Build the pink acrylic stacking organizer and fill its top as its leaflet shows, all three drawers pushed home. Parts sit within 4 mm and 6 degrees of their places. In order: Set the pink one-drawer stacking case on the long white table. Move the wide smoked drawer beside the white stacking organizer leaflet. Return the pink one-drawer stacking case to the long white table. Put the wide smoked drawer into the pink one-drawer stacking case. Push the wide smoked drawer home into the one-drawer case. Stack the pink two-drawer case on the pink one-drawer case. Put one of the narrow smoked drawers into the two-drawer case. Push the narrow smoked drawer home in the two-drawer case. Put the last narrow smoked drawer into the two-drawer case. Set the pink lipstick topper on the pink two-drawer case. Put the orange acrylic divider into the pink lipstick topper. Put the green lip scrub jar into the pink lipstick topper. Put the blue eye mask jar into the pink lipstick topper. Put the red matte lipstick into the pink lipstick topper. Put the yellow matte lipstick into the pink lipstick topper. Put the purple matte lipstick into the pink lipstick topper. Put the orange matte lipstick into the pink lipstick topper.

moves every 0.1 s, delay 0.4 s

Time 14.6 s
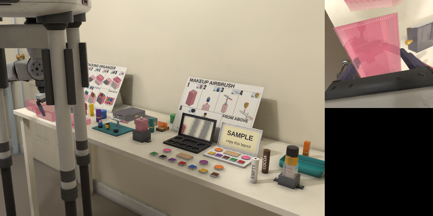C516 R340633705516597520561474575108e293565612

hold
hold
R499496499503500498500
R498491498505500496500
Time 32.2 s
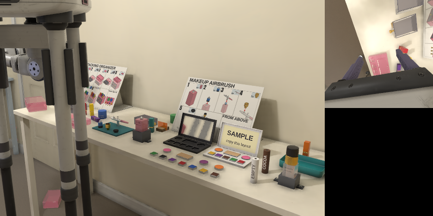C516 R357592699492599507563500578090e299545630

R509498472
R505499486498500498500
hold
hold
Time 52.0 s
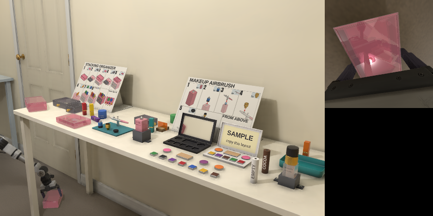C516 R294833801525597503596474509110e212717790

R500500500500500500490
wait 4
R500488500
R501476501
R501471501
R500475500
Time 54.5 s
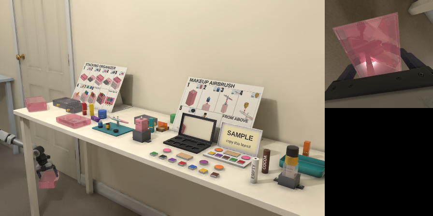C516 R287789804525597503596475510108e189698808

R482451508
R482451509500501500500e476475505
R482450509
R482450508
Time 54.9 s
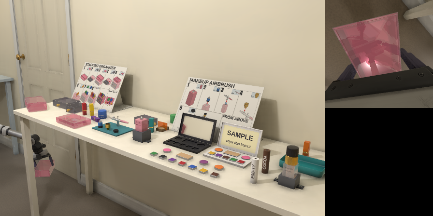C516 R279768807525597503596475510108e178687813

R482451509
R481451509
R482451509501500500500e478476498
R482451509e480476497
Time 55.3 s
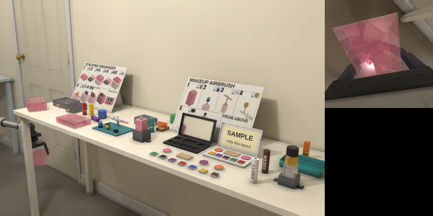C516 R271746811525597503596475509108e168675815

R482451509
R482450508
R482450508
R483452508
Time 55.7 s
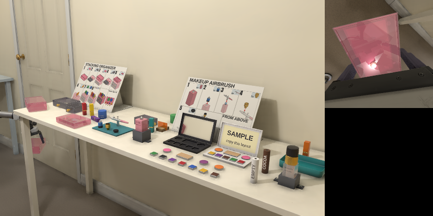C516 R263725814525597504596474509108e159664814

R484455509
R487464507
R491474505
R495486503
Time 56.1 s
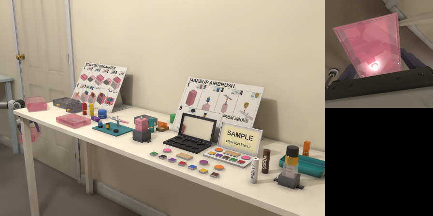C516 R255704817525597504596475509108e151652812

hold
hold
hold
R500498500
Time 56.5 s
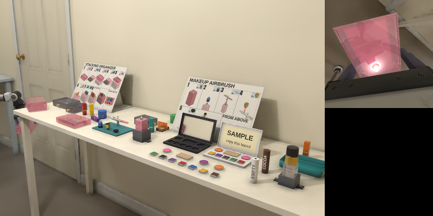C516 R251693820525597504596474509108e147647810

R500496500e500499500
R500492500e500495500
R500489499e501491501
R500486500e500487500
R500484500e500484500
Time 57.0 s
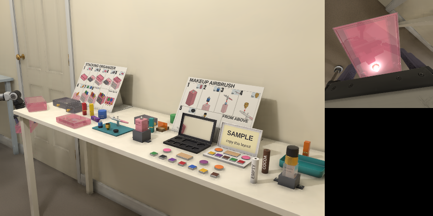C516 R251692820525597504596474509108e147647810

R500481500e500481500
R500477500e500478500
R500475500e500477500
R500472500e501475500
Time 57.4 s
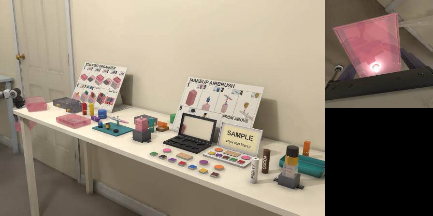C516 R251687820525597503596474510108e147641810

R500476500e500478500
R500479500e500480500
R500478500e500479500
R500477499e500478500
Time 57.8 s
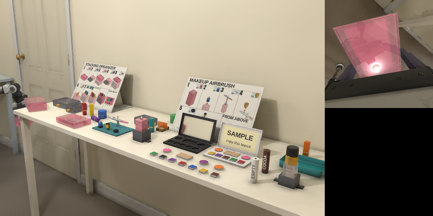C516 R251676820525597504596474510108e147631810

R499478500e500479500
R499478500e500479500
R500477500e500477500
R500477500e500477500
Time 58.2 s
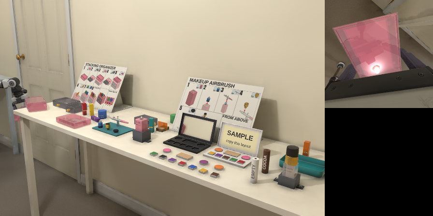C516 R251666820525597504596474510108e147622810

R500477500e500477500
R500476500e500477500
R500475500e500476500
R500475500e500476500
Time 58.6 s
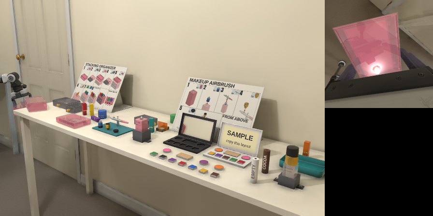C516 R251657820525597504596474509108e147613810

R500476500e500477500
R500477500e500478500
R499477500e500478500
R499478500e500478500
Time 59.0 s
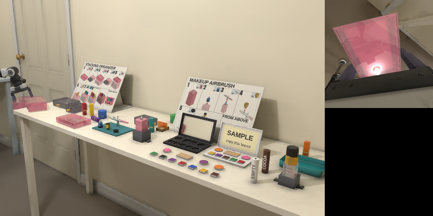C516 R251647820525597504596474510108e147602810

R500477499e500477500
R500476499e500477500
R500476500e500477500
R500476500e500477500
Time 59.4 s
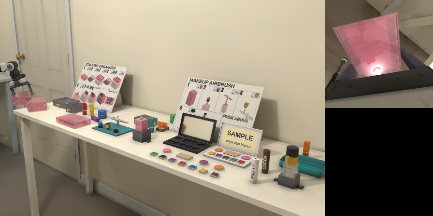C516 R251637820525597504596474510108e147593810

R500476500e500477500
R500477500e500477500
R500476500e500477500
R500476500e500477500
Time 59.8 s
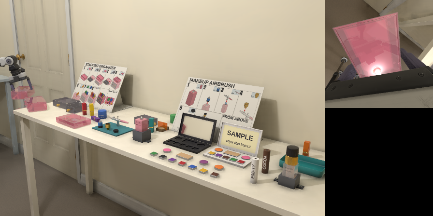C516 R251627820525597504596474510108e147583810

R500476500e500477500
R499477500e500477500
R499476500e500477500
R500476500e500477500
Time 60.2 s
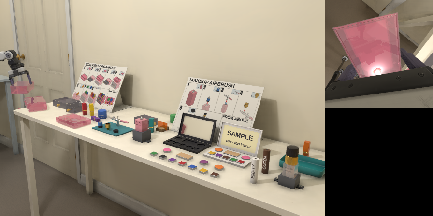C516 R251617820525597504596474509108e147573810

R500477500e500477500
R500476500e500477500
R500476499e500477500
R500479499e500478500
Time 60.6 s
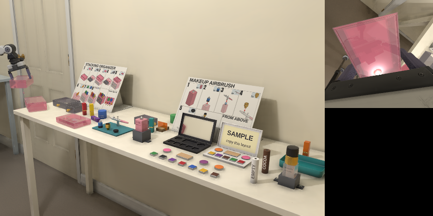C516 R251607820525597504596474509108e147563810

R500482500e500480500
R500485500e500484500
R500488500e501487500
R499491500
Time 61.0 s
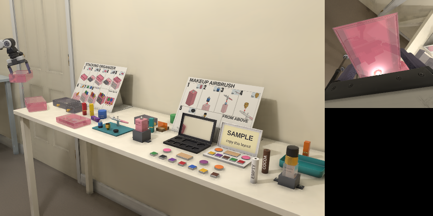C516 R251598819525597504596474509108e147553810

hold
R500497500
hold
hold
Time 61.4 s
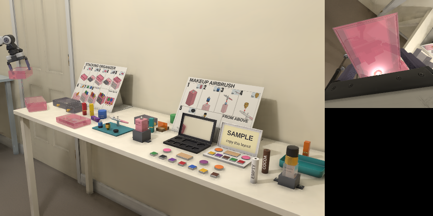C516 R251593820525597504596474509108e147548810

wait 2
B499498501
B499496502
B498494502
B497493503
B496491504
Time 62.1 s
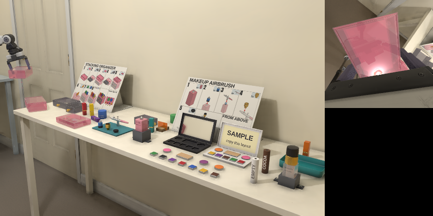C516 R251593820525597504596474510108e147548809

B496489505
B495487505
B494485506
B494483507
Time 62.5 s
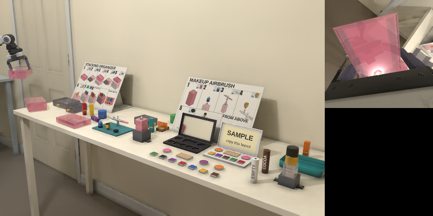C516 R252593818525597504596474510108e148548807

B493482508
B493480508
B492478509
B491477510
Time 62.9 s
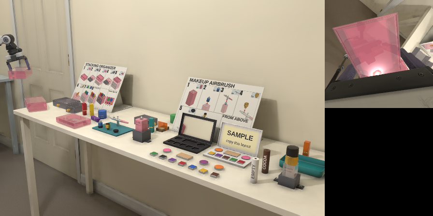C516 R253593815525597504596474512108e149548802

B490475511
B490473511
B490472511
B489471512
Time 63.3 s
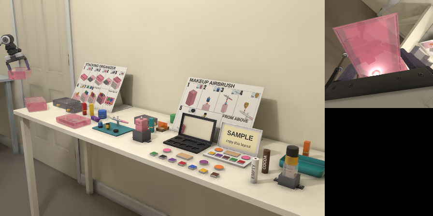C516 R255593809525597505596474514108e151548792

B489469513
B488467514
B488466514
B487465515
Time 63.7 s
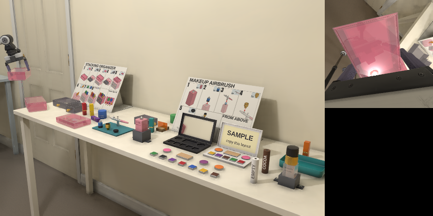C516 R257593801525597506595474518108e155548781

B486464515
B486462516
B486461516
B486460517
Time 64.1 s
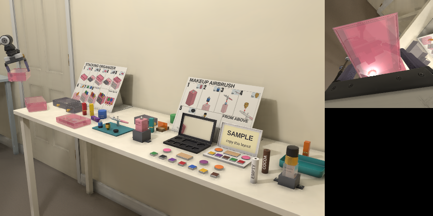C516 R261593792525597507594474522108e159548768

B485459517
B485458517
B484458518
B484457518
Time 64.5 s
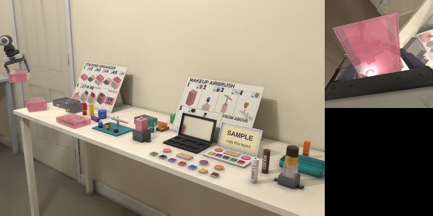C516 R265593783524597508593474526108e165548753

B484456518
B484455519
B484455519
B484455519
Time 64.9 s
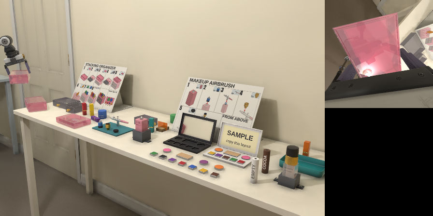C516 R270593772524597509591474531108e172548736

B483454519
B483453519
B483453519
B483453520
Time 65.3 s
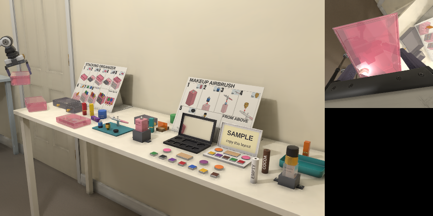C516 R276593761523597511590474536108e180548720

B483453520
B483453520
B483454519
B483454519
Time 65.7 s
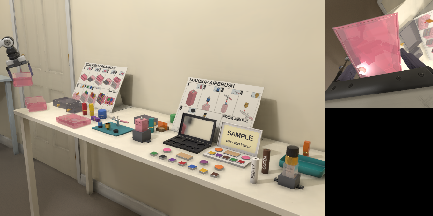C516 R284593750523597512587474542108e190548703

B483454520
B483453520
B483454519
B484455519
